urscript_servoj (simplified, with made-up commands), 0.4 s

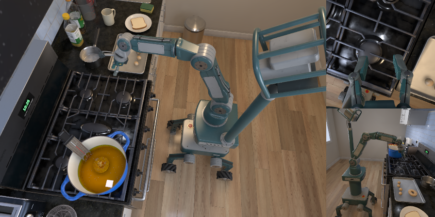R joints 8 22 77 17 60 142, 627 -38 1137, 41 19 -89, 41 -91 0, 37. Base. Camera 299 620 2052, 4 -45 -89, -99 -13 2
servoj([0.1458, 0.3801, 1.3391, 0.2898, 1.0385, 2.4768])
rq_move(119)
set_base([0.000, 0.000, 0.0000])

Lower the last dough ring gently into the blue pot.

servoj([0.3362, 0.4689, 1.2699, 0.3044, 1.0236, 2.4364])
rq_move(108)
set_base([0.000, 0.000, -0.0001])
